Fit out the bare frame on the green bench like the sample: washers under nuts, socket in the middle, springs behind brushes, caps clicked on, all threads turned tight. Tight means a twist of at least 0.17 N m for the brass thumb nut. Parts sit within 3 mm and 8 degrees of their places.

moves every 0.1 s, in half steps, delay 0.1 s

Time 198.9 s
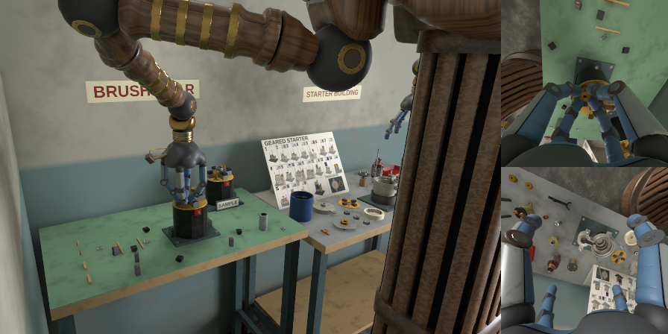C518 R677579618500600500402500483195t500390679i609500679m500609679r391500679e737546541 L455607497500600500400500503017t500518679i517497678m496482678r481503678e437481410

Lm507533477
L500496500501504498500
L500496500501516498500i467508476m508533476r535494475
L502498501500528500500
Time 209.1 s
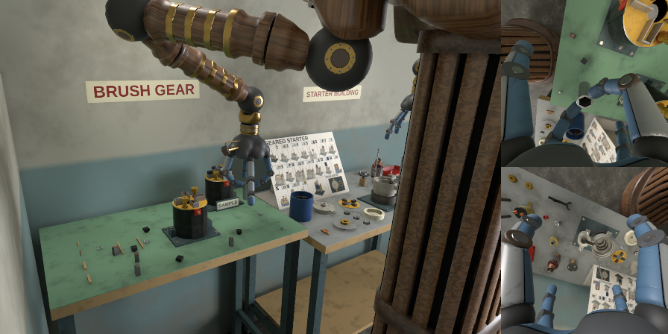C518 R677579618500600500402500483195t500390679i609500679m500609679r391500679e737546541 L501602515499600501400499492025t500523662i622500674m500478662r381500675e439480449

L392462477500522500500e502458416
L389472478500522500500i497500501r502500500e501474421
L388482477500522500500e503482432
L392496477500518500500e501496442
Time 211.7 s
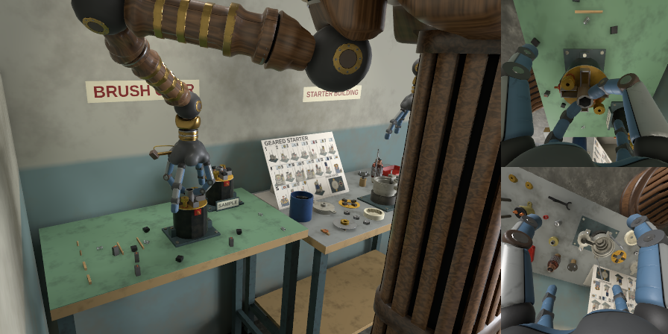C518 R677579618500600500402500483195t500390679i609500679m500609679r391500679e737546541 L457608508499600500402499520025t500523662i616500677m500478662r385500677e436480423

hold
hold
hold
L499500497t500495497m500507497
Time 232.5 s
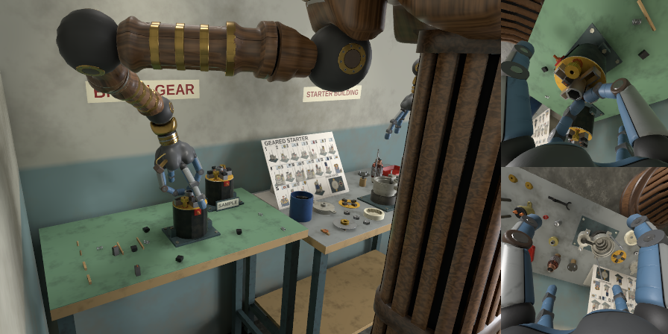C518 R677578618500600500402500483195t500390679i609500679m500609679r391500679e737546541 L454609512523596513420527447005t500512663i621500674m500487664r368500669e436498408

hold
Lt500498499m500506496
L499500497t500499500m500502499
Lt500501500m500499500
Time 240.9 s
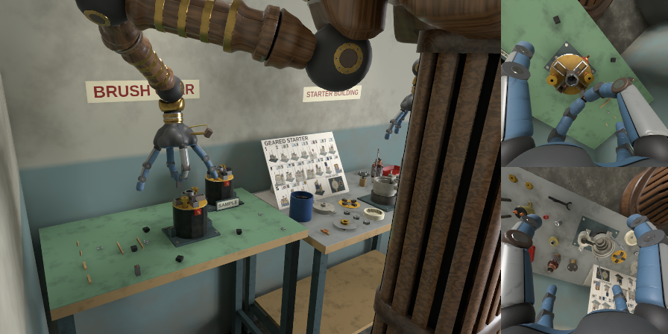C518 R677579618500600500402500483195t500390679i609500679m500609679r391500679e737546541 L451596504510598483554481418006t500513663i621500675m500488663r379500674e437476424

L501510498
L499506497
hold
hold
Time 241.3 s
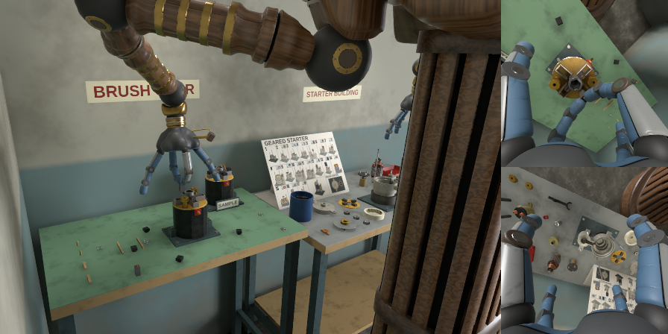C518 R677579618500600500402500483195t500390679i609500679m500609679r391500679e737546541 L452599505510598484554481418006t500513663i621500675m500488663r379500674e437478425

hold
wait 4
Lt500496497m500505497
L501504498
L502518497498500496500
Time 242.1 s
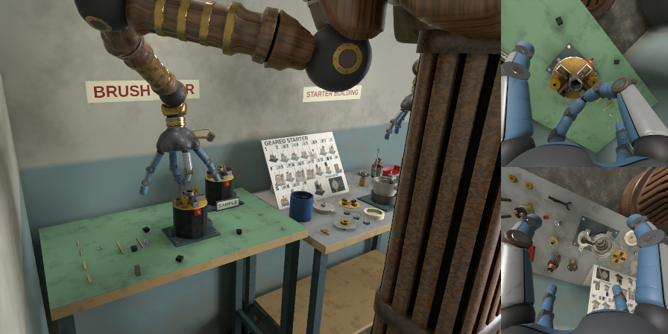C518 R677579618500600500402500483195t500390679i609500679m500609679r391500679e737546541 L452599505510598484554481418006t500513663i621500675m500488663r379500674e437478425

L502526497496498492500
L501526498
L500522500498498496500
L499516497
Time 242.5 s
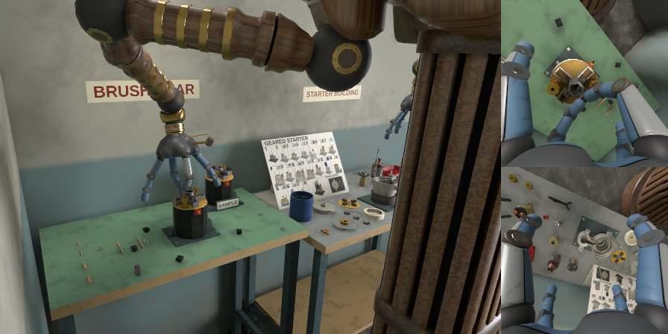C518 R677579618500600500402500483195t500390679i609500679m500609679r391500679e737546541 L453605505514597482554477419006t500513663i621500675m500487664r379500674e436483427

L502510497500500500500
hold
hold
L499500497
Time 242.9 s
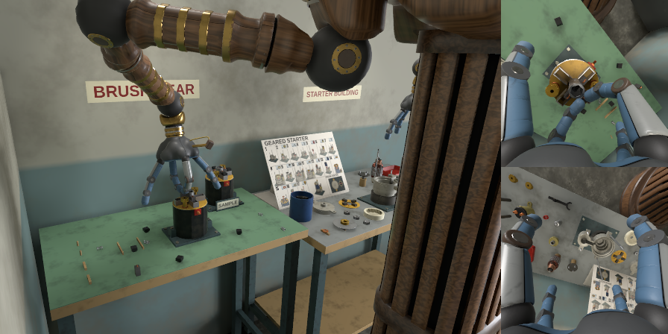C518 R677579618500600500402500483195t500390679i609500679m500609679r391500679e737546541 L453606505515597481554476419006t500513663i621500675m500487663r379500674e435486428

hold
L499502497498500499500
L501508498493500495500
L501512498490500493500
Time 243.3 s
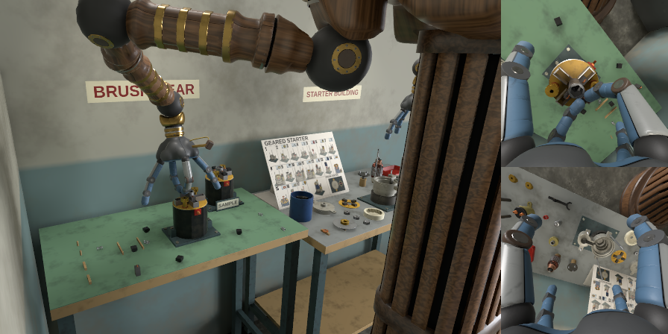C518 R677579618500600500402500483195t500390679i609500679m500609679r391500679e737546541 L453607505515597480554475420006t500513663i621500675m500487663r379500674e435486428

L500512500490500493500
L503508499493500495500e500508524
hold
hold
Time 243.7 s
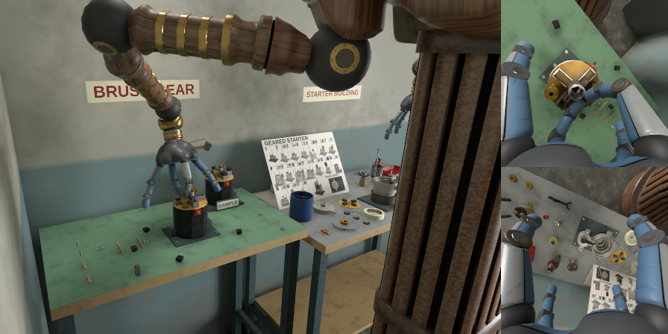C518 R677579618500600500402500483195t500390679i609500679m500609679r391500679e737546541 L453609505519595474553468421006t500513664i621500675m500488663r379500674e435489433

hold
Lt500498498m500503498
L499500497t500499500m500501500
Lt500501500m500499500
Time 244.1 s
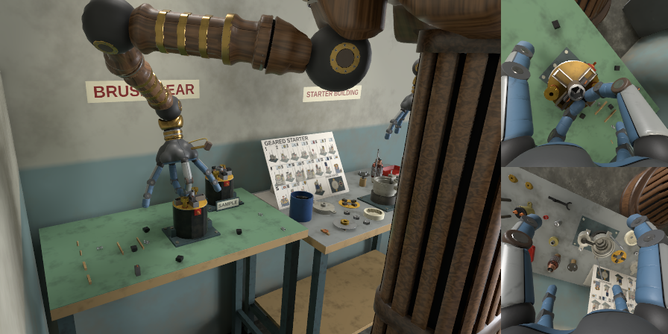C518 R677579618500600500402500483195t500390679i609500679m500609679r391500679e737546540 L453609505519595474553468421006t500513663i621500675m500487663r379500674e435489433

Lt500502500m500498500
Lt500503500m500497500
Lt500503500m500497500
Li509500495r491500495
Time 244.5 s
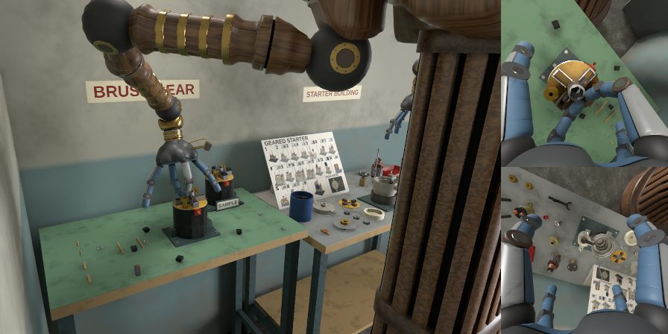C518 R677579618500600500402500483195t500390679i609500679m500609679r391500679e737546541 L453609505519595474553468421010t500515664i621500675m500485663r379500674e435489433

Li514500492r487500492
hold
hold
L498498499r497500498
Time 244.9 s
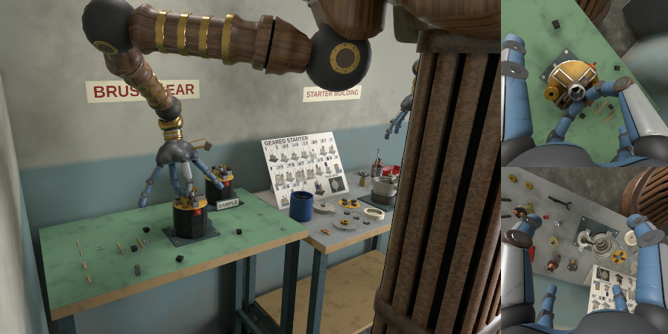C518 R677579618500600500402500483195t500390679i609500679m500609679r391500679e737546541 L453609505519595474553468421013t500516663i634500668m500484663r367500668e435489433

hold
Li502500498r497500498
L501500498i506500495r493500495
Li508500493r492500494
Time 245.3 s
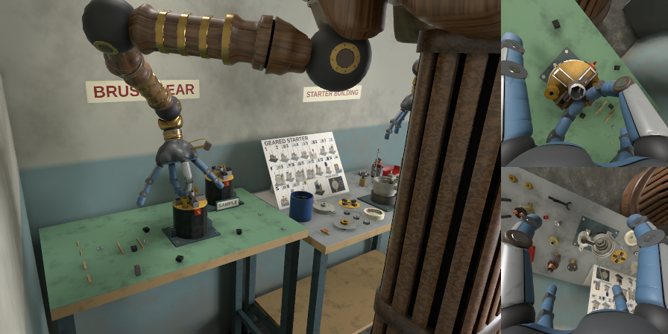C518 R677579618500600500402500483195t500390679i609500679m500609679r391500679e737546541 L453609505519595474553468421013t500516663i635500666m500484663r364500666e435489433

Li508500493r492500494
Li506500495
hold
hold
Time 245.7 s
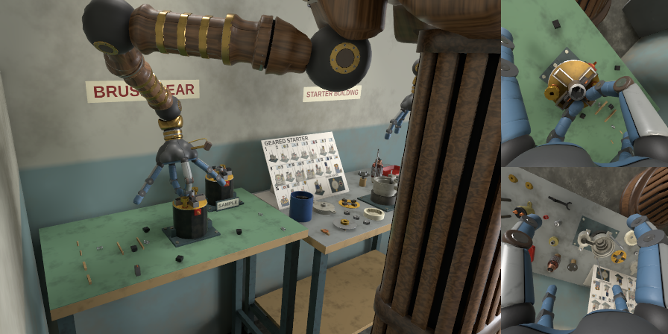C518 R677579618500600500402500483195t500390679i609500679m500609679r391500679e737546541 L453609505519595474553468421013t500516663i644500659m500484663r355500659e435489433

L499478497t500504499m500495499
L499454494t500505499m500494499r499500499
L493438476501504498500m500495500
L484438453505512496500e506458446
